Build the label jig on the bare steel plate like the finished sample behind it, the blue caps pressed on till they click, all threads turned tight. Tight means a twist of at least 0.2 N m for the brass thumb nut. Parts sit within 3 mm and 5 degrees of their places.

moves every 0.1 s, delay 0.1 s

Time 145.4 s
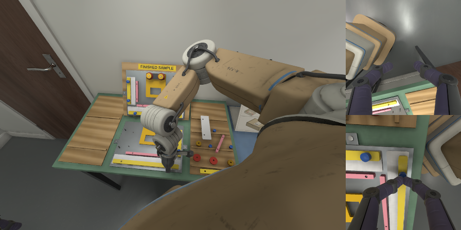C552 R496646298500600500492500400000t500493646i500505646e521553338 L398622245500600499406500535037t500527646i500473646e371528207 E464552

hold
R502496500
R502491500
R501490500i500490495
Rt500507497i500488495
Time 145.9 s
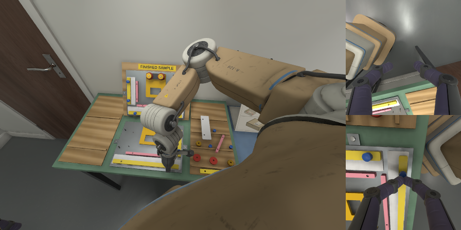C552 R496644298500600500492500400000t500494646i500506647e521551338 L398622245500600499406500535037t500527646i500473646e371528207 E464552

Rt500508496i500487494
Rt500509496i500486494
R502498500t500510495i500485492
hold
R502497501t500503499i500495498
R503493506i500496498e504487505
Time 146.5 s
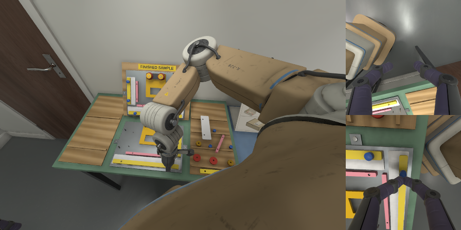C552 R496643298500600500492500400000t500494646i500505647e521551338 L398622245500600499406500535037t500527646i500473646e371528207 E464552

R507489516t500502498
R512491533
R517496547
R520499558i500496498
R521500562
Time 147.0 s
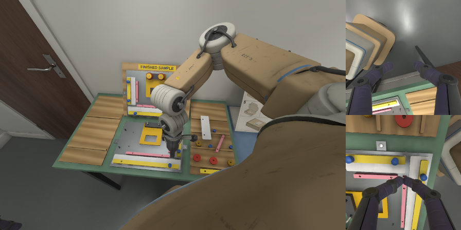C552 R501641314500600500492500400000t500493646i500506646e532545344 L398622245500600499406500535037t500527646i500473646e371528207 E464552

R520501558
R517504551
R512507535
R507508520
R503505508t500502499
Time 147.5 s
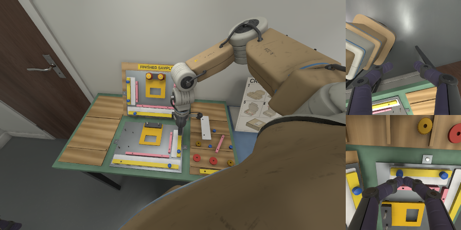C552 R509643338500600500491500400000t500493645i500506646e552543348 L398622245500600499406500535037t500527646i500473646e371528206 E464552

hold
R501499499
hold
R501500499
R501505499
R500510499e493505499
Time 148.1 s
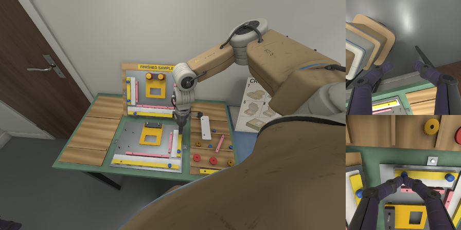C552 R509645340500600500491500400000t500492646i500506646e553544348 L398622245500600499406500535037t500527646i500473646e371528206 E464552

R500511499
R500510500i500498500
R501511501t500505498i500496500
R500511501t500515493i500483492
R500511502t500524487i500471483
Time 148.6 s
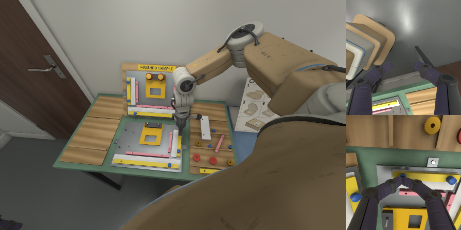C552 R509648340500600500492500400000t500492646i500504643e551546349 L398622246500600500406500535037t500527646i500473646e371529208 E464552

R501512502t500527484i500467479
R501511501i500468481
R501509500
R501503500
R501497500t500497501i500504505
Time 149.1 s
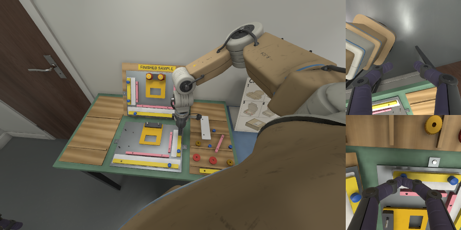C552 R509648341500600500492500400000t500493645i500503642e551546349 L398622246500600499406500535037t500527646i500473646e371529208 E464552

R501492500i500502504
R501489499t500501499i500501501
R502491498t500514494i500485492
Rt500523488i500472482
R501498499t500525485i500468477
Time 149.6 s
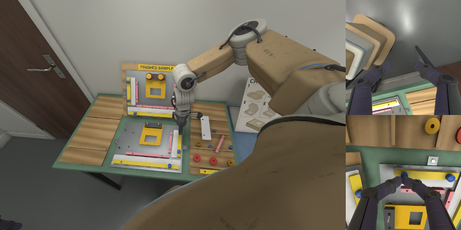C552 R509645340500600500492500400000t500492645i500504645e553544348 L398622245500600499406500535037t500527646i500473646e371528206 E464552

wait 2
Rt500522486i500469478
Rt500515491i500477486
Rt500509495i500486492
Rt500502498i500496497
Rt500498500i500502500
hold
R500500499
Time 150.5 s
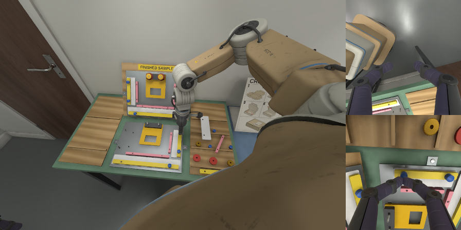C552 R509645340500600500492500400000t500492645i500505645e553544348 L398622245500600499406500535037t500527646i500473646e371528207 E464552

R500505499t500501499i500499499
R501510499t500511494i500485492
R501510499t500520488i500473482
R501508500t500521487i500471480
R501508500t500514492i500481489
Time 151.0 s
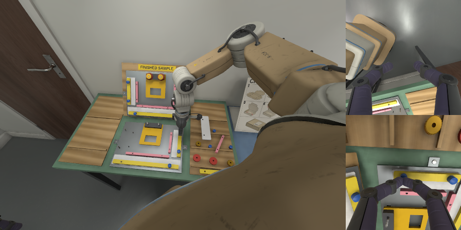C552 R509648340500600500492500400000t500493643i500504643e552546348 L398622245500600499406500535037t500527646i500473646e371528207 E464552

R501509500t500509495i500487494
R501510500t500506498i500492498
R501511500t500502501i500497502
R501511500
R501509500
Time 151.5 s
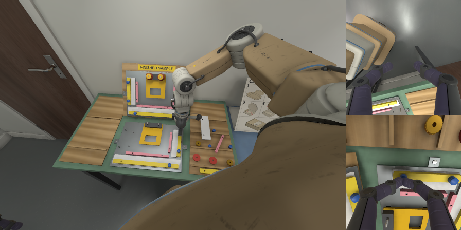C552 R509648341500600501492501400000t500492644i500503641e551546349 L398622246500600500406500535037t500527646i500473646e371529208 E464552

R501502501t500505499i500496502
R501496501t500506499i500495501
R501491500
R501489499i500494499
R502491498t500507498i500492497
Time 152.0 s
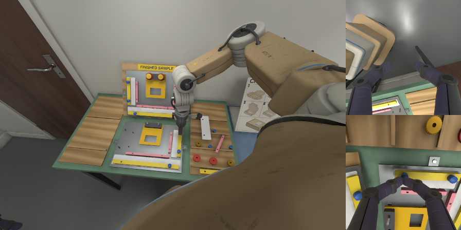C552 R509645340500600500492500400000t500493645i500505645e553544348 L398622245500600499406500535037t500527646i500473646e371528206 E464552

Rt500503501i500499502
R501498499t500508496i500489495
Rt500518490i500474485
R501496499t500526483i500464474
R502488498t500521487i500470480
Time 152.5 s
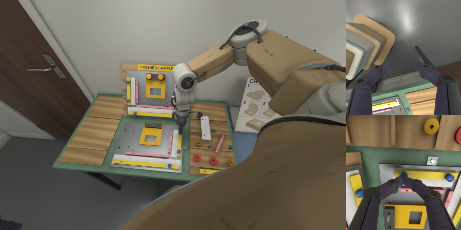C552 R509645340500600500492500400000t500494645i500505646e553544348 L398622245500600499406500535037t500527646i500473646e371528206 E464552

R503478497t500514492i500479488e503484501
R505466496t500507496i500488494
R509458493t500500499i500498499
R516457488t500500499i500499499
R523465484i500500499
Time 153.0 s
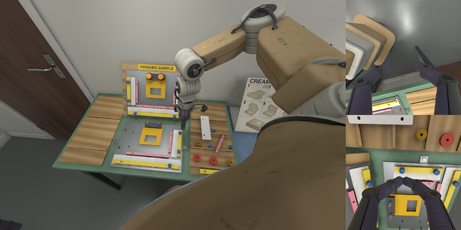C552 R512630338499600501492501400000t500492645i500505646e557535348 L398622245500600499406500535037t500527646i500473646e371528206 E464552

R523479484i500499499
R519492487
R510498492
hold
hold
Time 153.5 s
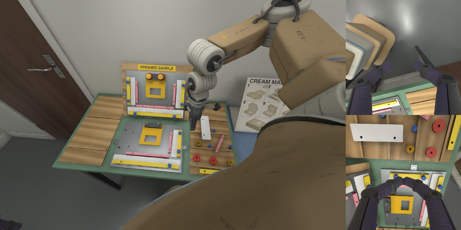C552 R520622332499600500492500400000t500492645i500506645e566530347 L398622245500600499406500535037t500527646i500473646e371528207 E464552

Ri500498499
B499500495
B498500485
B496500470
Rt500502499i500497499 B495499456
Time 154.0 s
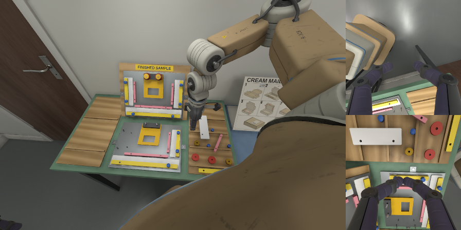C552 R520622332500600500492500400000t500492645i500506645e565530348 L398622245500600499406500535037t500527646i500473646e371528205 E464552

B493499444
B492499436
B490500427
B490500423
B490500423
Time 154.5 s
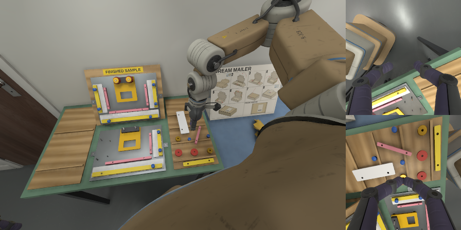C552 R520622332500600500492500400000t500492645i500506645e562530349 L398622245500600499406500535037t500527646i500473646e371528203 E464552

B490499422
B491499429
B492499435
B493500447
Rt500503499 B494500458
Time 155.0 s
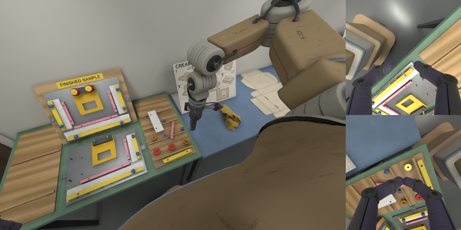C552 R520622332500600500492500400000t500492645i500506645e566530347 L398622245500600499406500535037t500527646i500473646e371528206 E464552

B496500474
B498499487
B500498491
B501494483
B502490468
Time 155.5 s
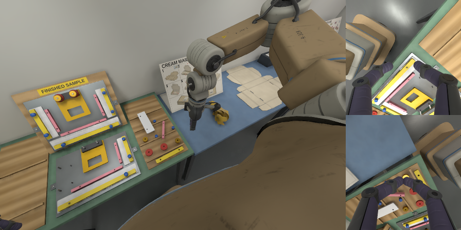C552 R520622332500600500492500400000t500493645i500506645e565530348 L398622245500600499406500535037t500527646i500473646e371528206 E464552

B503485454
B503482443
B503479432
B503477425
R501499499 B503476422
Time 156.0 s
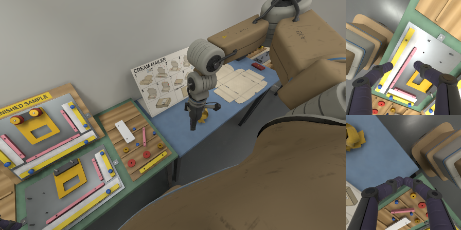C552 R520622332500600500491500400000t500493645i500506645e562530348 L398622245500600499406500535037t500527646i500473646e371528202 E464552

B503476424
B503476424
B502477429
B502480438
B502484449
